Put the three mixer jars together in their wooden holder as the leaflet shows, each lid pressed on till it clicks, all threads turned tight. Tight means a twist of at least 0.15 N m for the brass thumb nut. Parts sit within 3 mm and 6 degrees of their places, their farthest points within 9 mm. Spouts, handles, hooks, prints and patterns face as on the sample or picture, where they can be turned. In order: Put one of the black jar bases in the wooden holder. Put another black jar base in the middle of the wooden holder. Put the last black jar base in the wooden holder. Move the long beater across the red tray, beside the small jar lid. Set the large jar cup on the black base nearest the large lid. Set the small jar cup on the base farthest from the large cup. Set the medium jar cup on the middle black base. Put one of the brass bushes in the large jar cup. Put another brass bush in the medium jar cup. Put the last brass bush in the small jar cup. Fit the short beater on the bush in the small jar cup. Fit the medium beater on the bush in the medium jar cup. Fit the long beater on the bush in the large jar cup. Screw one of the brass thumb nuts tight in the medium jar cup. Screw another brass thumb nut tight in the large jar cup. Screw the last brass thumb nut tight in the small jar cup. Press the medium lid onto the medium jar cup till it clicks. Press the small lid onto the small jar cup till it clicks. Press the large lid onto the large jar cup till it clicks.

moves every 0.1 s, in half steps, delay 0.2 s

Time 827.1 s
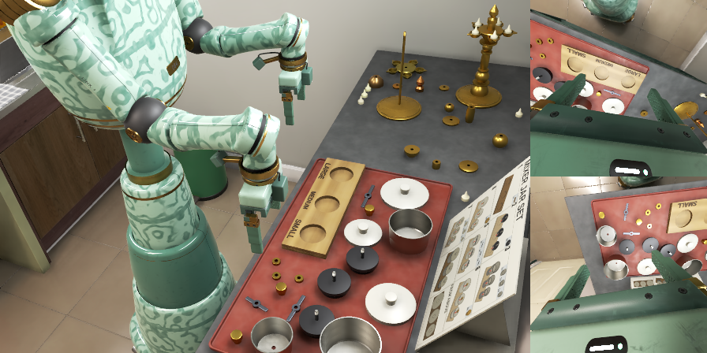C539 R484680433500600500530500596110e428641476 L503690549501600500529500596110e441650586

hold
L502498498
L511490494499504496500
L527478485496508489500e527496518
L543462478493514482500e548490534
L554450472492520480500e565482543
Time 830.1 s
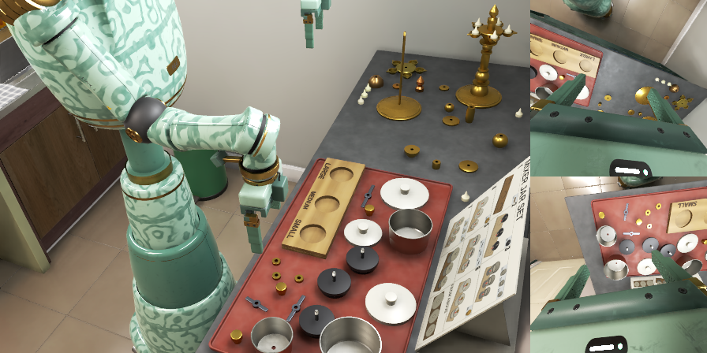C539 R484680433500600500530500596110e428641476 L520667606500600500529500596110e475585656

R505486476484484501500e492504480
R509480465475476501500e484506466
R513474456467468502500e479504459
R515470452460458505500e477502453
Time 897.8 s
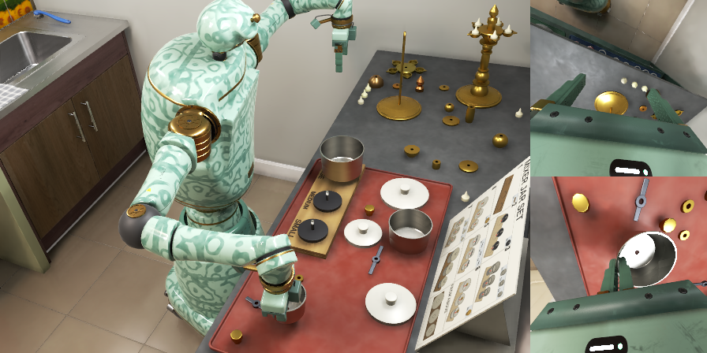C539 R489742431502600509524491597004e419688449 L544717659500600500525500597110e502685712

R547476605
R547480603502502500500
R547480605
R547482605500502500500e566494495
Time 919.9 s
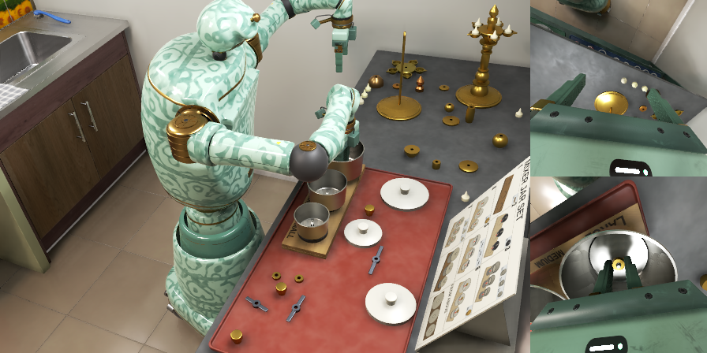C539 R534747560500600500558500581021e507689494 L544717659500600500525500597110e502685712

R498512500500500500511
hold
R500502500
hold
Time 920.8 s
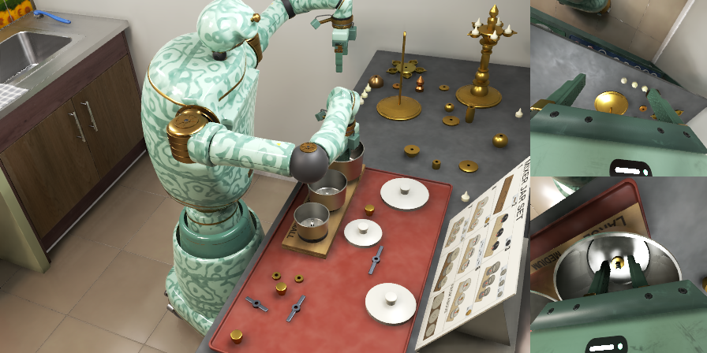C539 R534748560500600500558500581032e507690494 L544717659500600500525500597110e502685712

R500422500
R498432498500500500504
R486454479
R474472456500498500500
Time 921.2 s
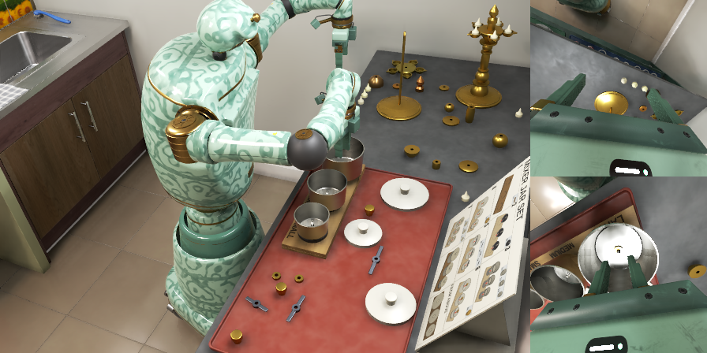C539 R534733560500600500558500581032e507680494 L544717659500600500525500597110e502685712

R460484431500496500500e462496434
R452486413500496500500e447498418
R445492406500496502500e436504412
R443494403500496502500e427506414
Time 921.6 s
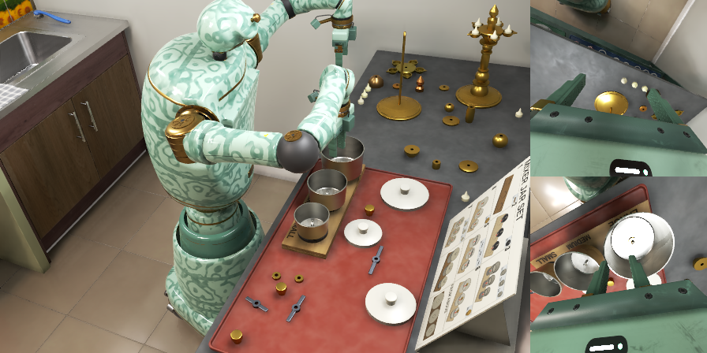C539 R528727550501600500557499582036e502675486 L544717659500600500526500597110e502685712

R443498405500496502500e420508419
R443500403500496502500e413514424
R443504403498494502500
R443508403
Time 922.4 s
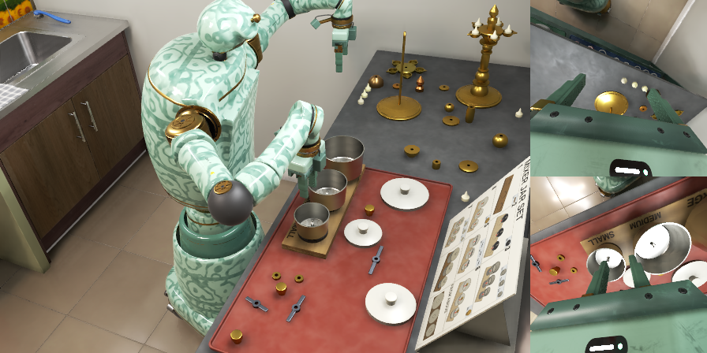C539 R506728510500600501552499586036e466680454 L544717659500600500525500597110e502686713

R447530408498496500500
R446536410498496500500
R450544413500494502500
R451554415
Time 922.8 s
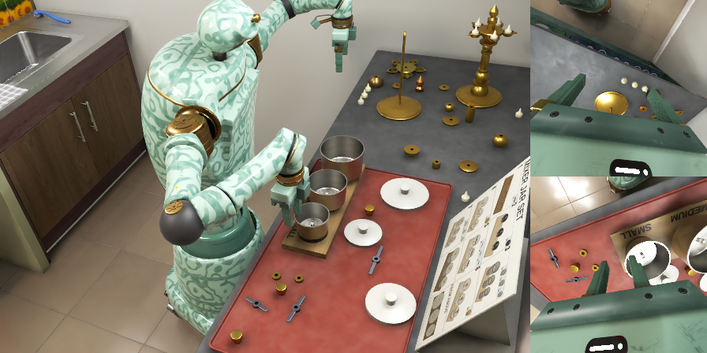C539 R495733491501600500549499587036e440686448 L544717659500600500525500597110e502686713

R459562427498496500500
R465566440498496500500
R475554461
R484540477
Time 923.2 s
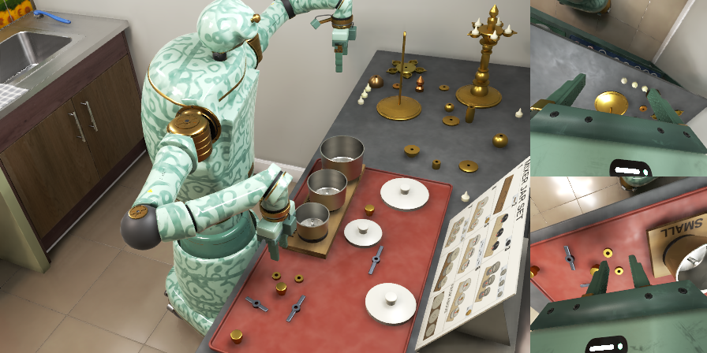C539 R486745475500600500546500589036e419689449 L544717659500600500525500597110e502686712

R494522491500498500500
R497512495
hold
hold
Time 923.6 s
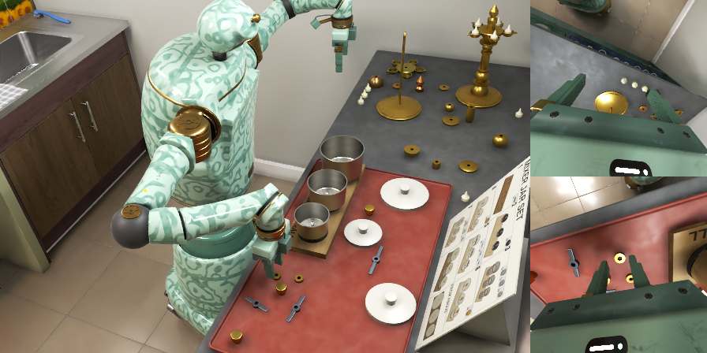C539 R483753470500600500544500590036e414689450 L544717659500600500525500597110e502686712

hold
R502514502
R502530502
R502534500
R500528500
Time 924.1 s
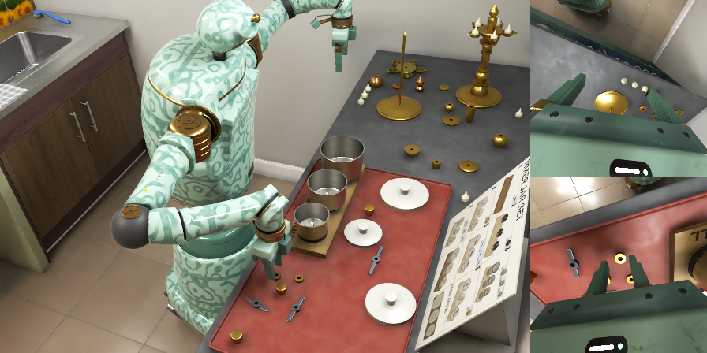C539 R483754470500600500544500590036e414689450 L544717659500600500525500597110e502686712

R498516502
hold
hold
R500504500500500500464
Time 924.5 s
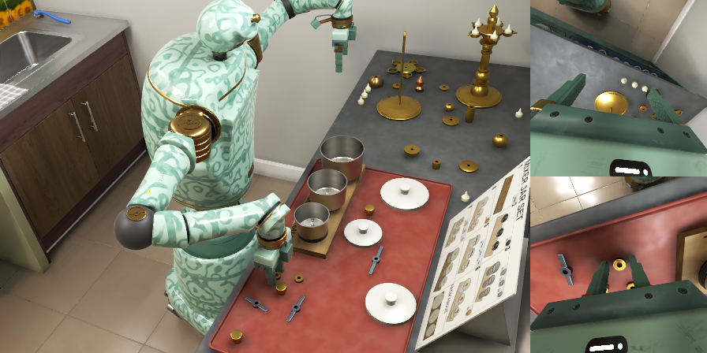C539 R484759470500600500544500590036e416690450 L544717659500600500525500597110e502686712

hold
hold
hold
R500500502
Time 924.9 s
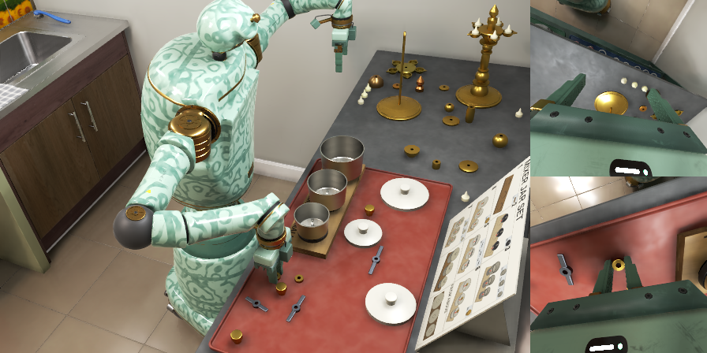C539 R484759470501600500544500590021e416690450 L544717659500600500525500597110e502686712

R500486502
R501464504
R509436514
R517418528
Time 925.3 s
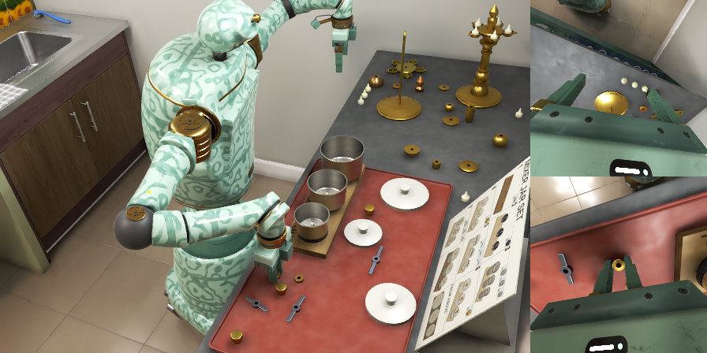C539 R484758470500600500544500590021e415690450 L544717659500600500525500597110e502686712

R530418547
R539426563
R549438575500498500500
R553448582e611486493
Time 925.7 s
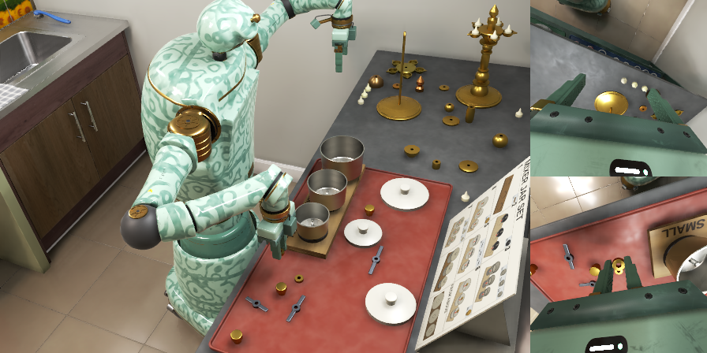C539 R488742477501600500545500590021e420689449 L544717659500600500525500597110e502686712

R555460586
R554470588
R555480592500498500500
R557486593
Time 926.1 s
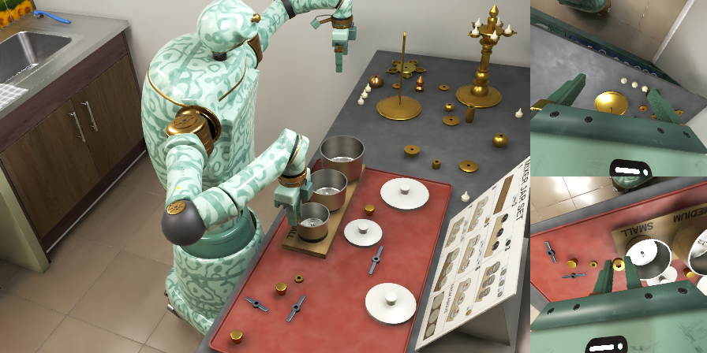C539 R500731497500600500544500590021e447685448 L544717659500600500525500597110e502685712

R557492593
R557500593
R555508586
R550512579
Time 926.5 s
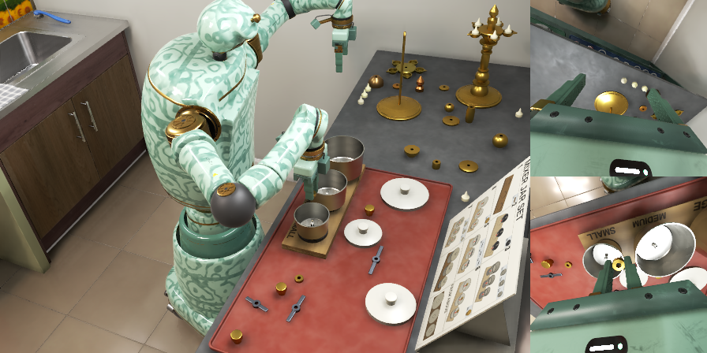C539 R511730514500600499543501590021e467682454 L544717659500600500525500597110e502686712

R538512558
R523510537
R509506516
hold
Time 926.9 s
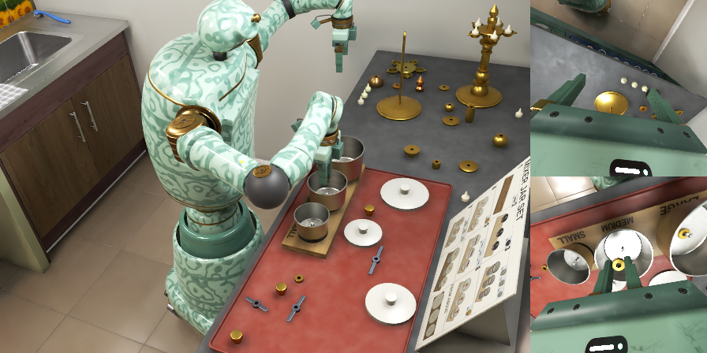C539 R520732528500600499543501590021e484681465 L544717659500600500526500597110e502686712

hold
hold
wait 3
R500512500
R500528498
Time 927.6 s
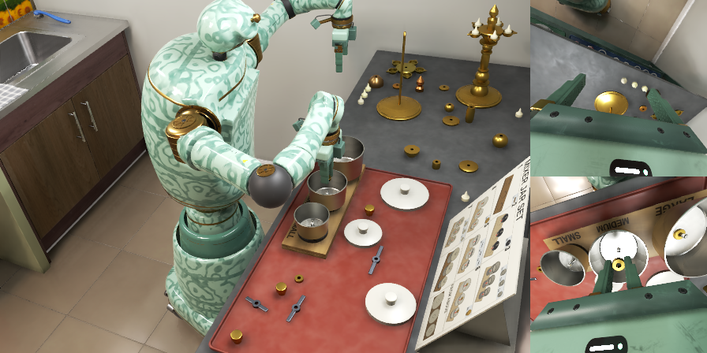C539 R520732529500600500543500590021e486681466 L544717659500600500525500597110e502686712

R500538498
R498542500e500536498
R498534500e500534500
R498526500
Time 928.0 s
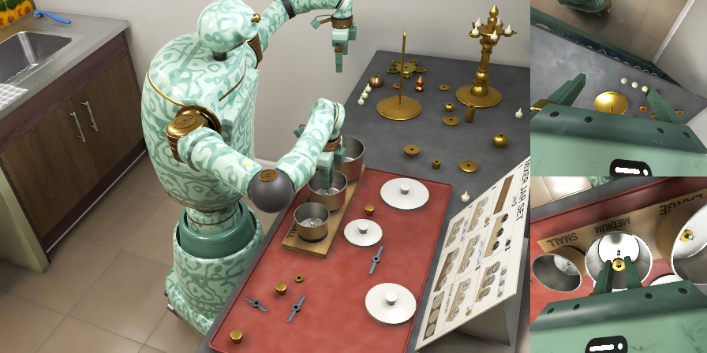C539 R521738529500600500543500590021e486685466 L544717659500600500525500597110e502686712

R500520500
R500518500
R500516500
R498514500
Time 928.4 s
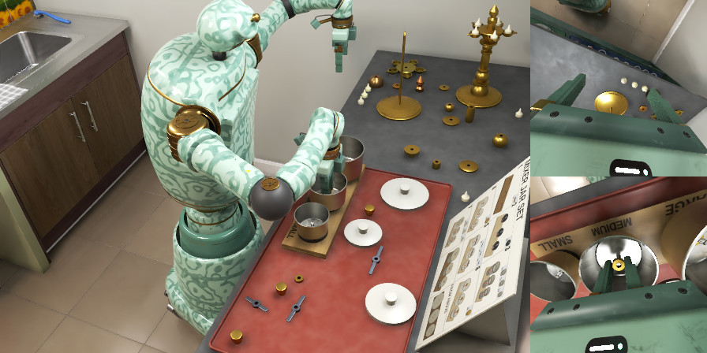C539 R521744529500600500543500590021e486690466 L544717659500600500525500597110e501685713

R498508500
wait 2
R500502500
hold
R502500500
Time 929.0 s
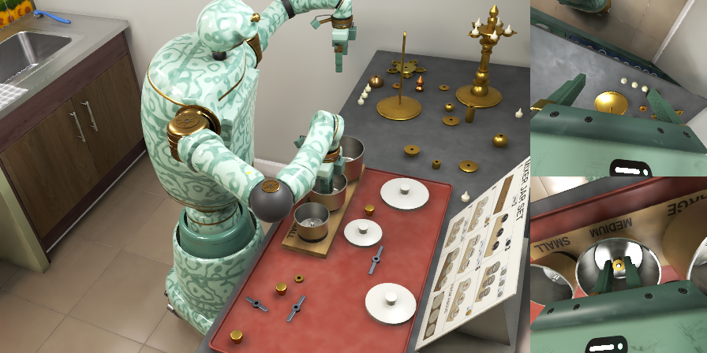C539 R521746529500600500543500590021e486692466 L544717659500600500525500597110e501685713

R500500502
hold
R496500501
R496500499
R496500497
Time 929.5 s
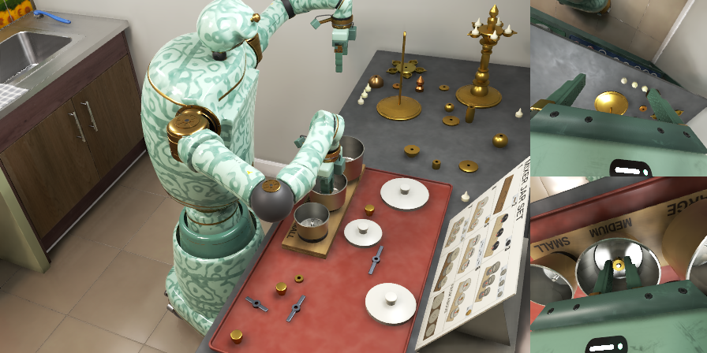C539 R521746529500600500543500590021e486692466 L544717659500600500525500597110e502685712

R501500496
hold
R502500498
R502498500
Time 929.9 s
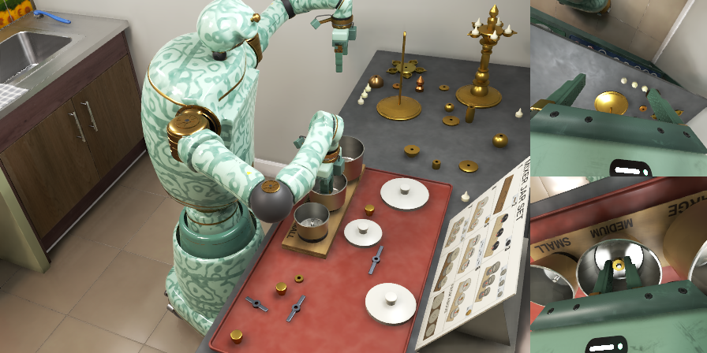C539 R520746529500600500543500590021e486692465 L544717659500600500525500597110e502685713

R502500502
R500500502
hold
R498500500
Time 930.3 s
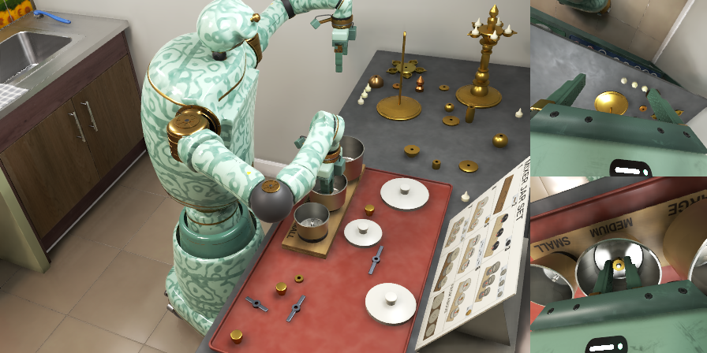C539 R521746529500600500543500590021e486692466 L544717659500600500525500597110e502685712

hold
hold
R500500500
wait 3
R498506500
R498512500
R500516500
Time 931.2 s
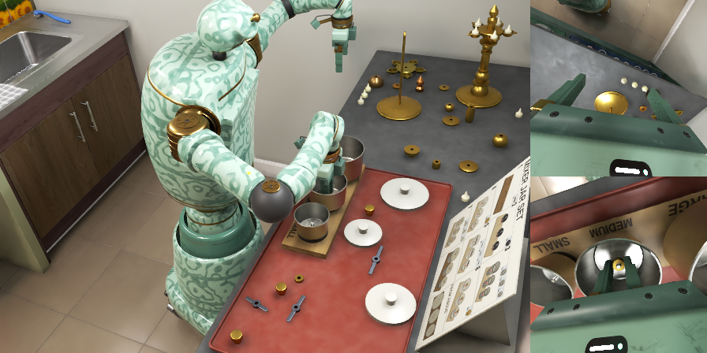C539 R521746529500600500543500590021e486692466 L544717659500600500525500597110e502685712

R500512500500500500512
R500506500
R498498500
R498474500
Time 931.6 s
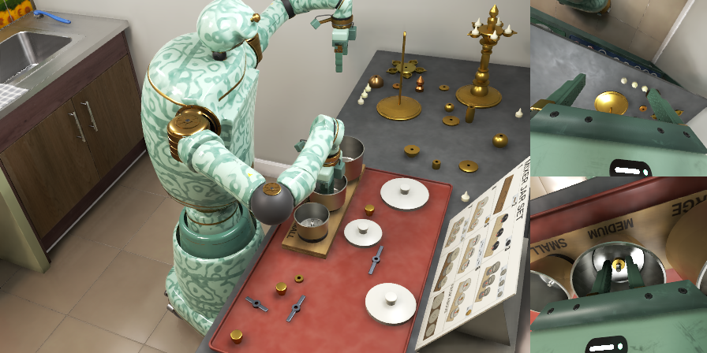C539 R521749529500600500543500590033e486694466 L544717659500600500525500597110e502685712

R500446500
R500424502
R498416498500498500503
R490434480
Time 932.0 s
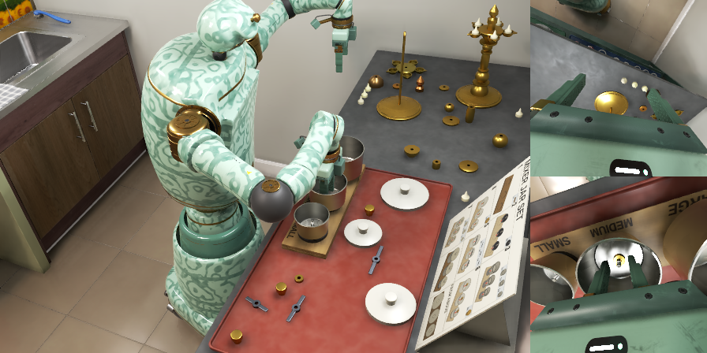C539 R521744529500600500543500590033e486690466 L544717659500600500525500597110e502685712

R482458456500496502500e463484472
R471476429500494502500
R467482410500492500500
R460488401500492500500
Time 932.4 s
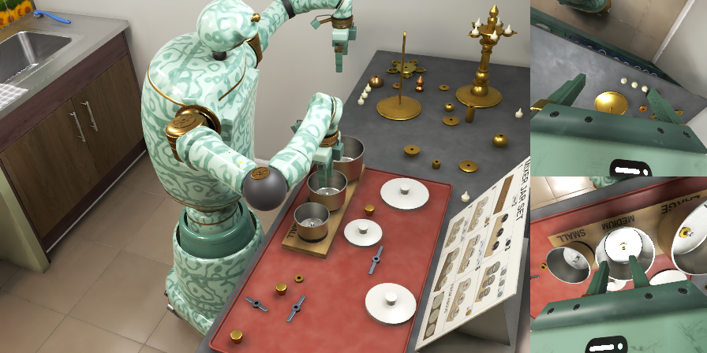C539 R519731525500600500541500591036e482682463 L544717659500600500526500597110e502685713

R459496398500492500500
R459506396500492502500
R461514397500492502500
R461522399498492502500
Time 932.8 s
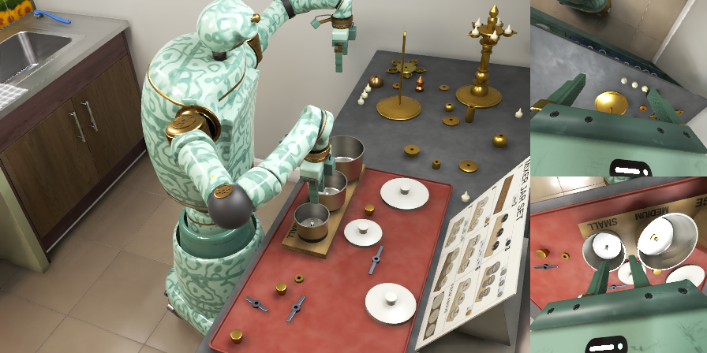C539 R512728505501600500536499593036e463683452 L544717659500600500525500597110e502686713

R462532403498494500500
R463546407500494500500
R467558416500492500500
R473568431498492502500
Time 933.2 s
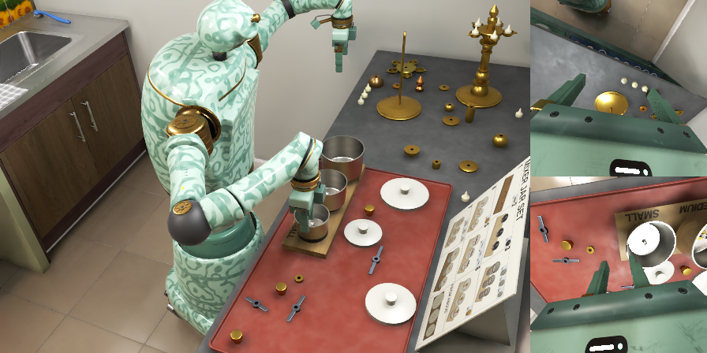C539 R504733484500600500531500595036e442687448 L544717659500600500525500597110e502686713

R478572447498494500500
R486562467498494500500
R491544482
R498524491500498500500
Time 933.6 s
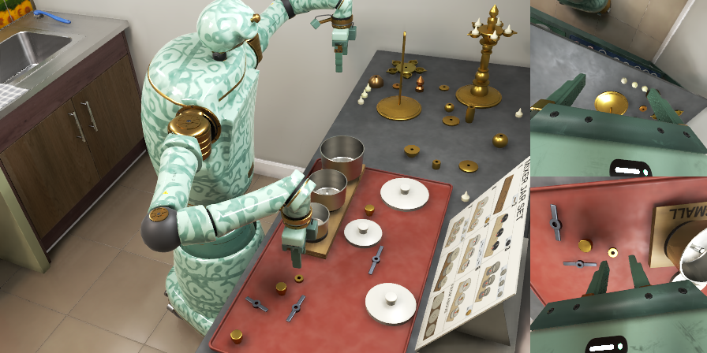C539 R498746469500600500526500597036e429690448 L544717659500600500525500597110e502686713

R498512498
hold
hold
hold
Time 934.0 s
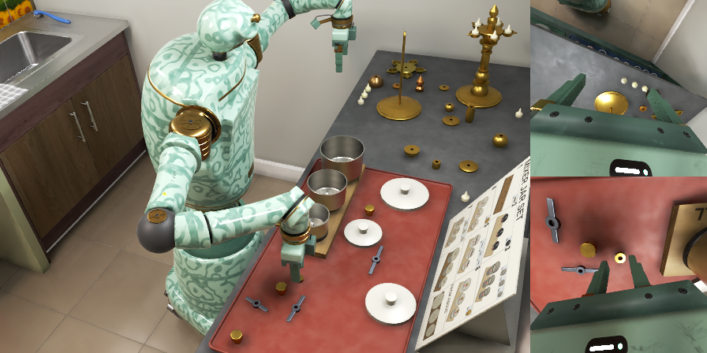C539 R497753467500600500524500597036e428691448 L544717659500600500525500597110e502686712

R502514502
R504528503
R502534502
R500528500
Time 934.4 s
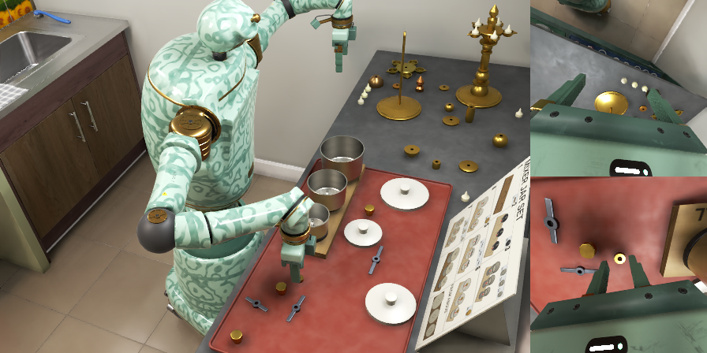C539 R497754467500600500524500597036e428691448 L544717659500600500525500597110e502685712

R498516502
hold
hold
R498504500500500500465
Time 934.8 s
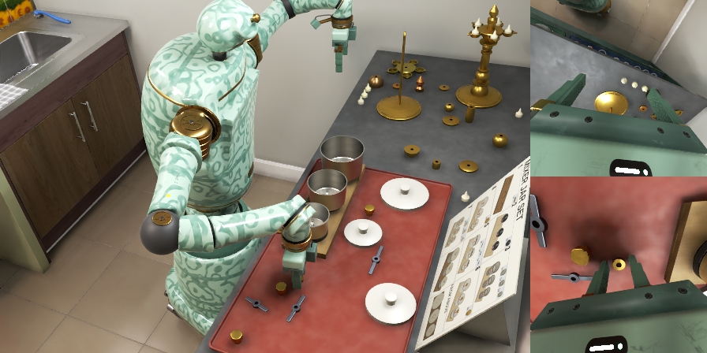C539 R498759467500600500524500597035e429692448 L544717659500600500525500597110e502685712

hold
hold
hold
R500500502
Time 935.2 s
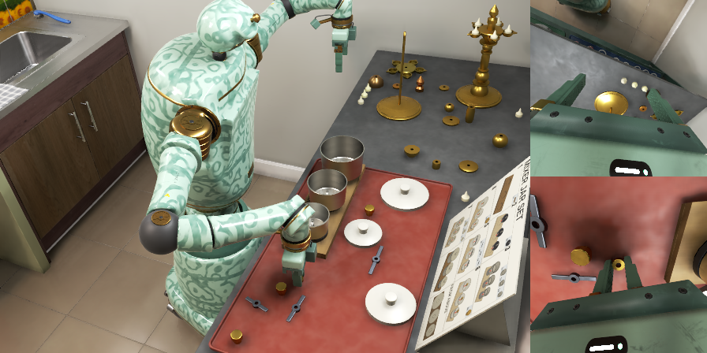C539 R498759467501600500524500597021e429692448 L544717659500600500525500597110e502686712

R500486502
R501462504
R504432511
R508412524
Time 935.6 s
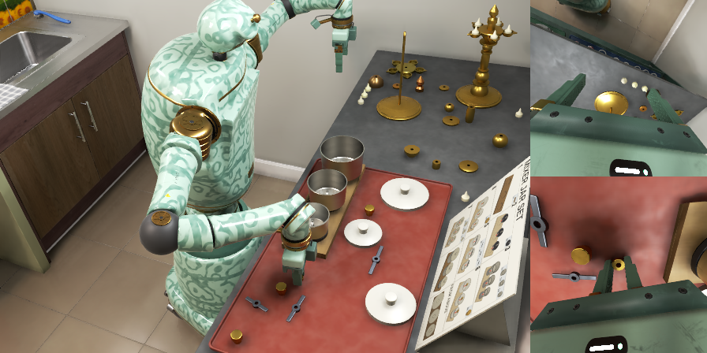C539 R498758467500600500524500597021e429692448 L544717659500600500525500597110e502686712

R516410546
R522420567
R528442587
R530464596e587488505
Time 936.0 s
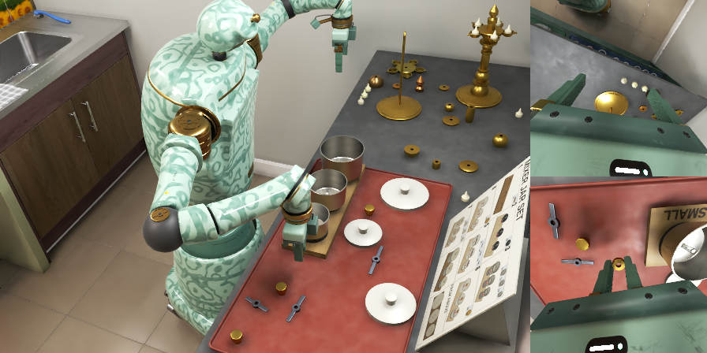C539 R500740474501600500525500597021e431690448 L544717659500600500525500597110e502685712

R531484600
R529498593500498500500
R521506569
R514508543
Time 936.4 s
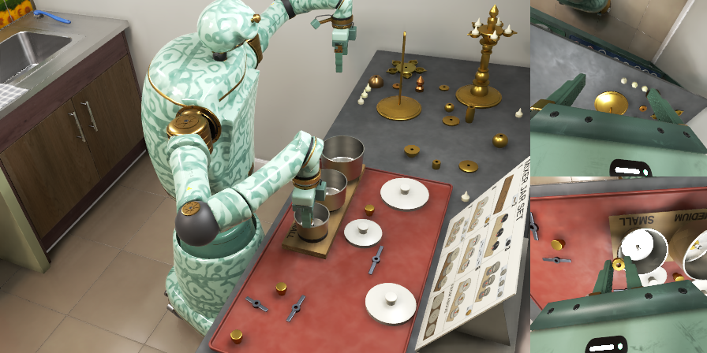C539 R506734494500600500524500597021e448688448 L544717659500600500525500597110e502686712

R504506519
hold
hold
hold
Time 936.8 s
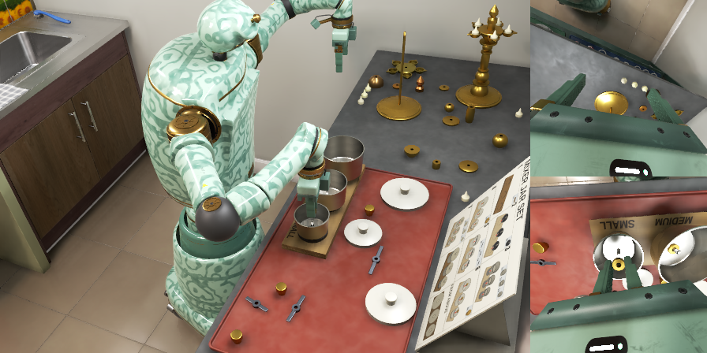C539 R509736502500600500524500597021e458688451 L544717659500600500526500597110e502686712

hold
hold
R500498502
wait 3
R498516500
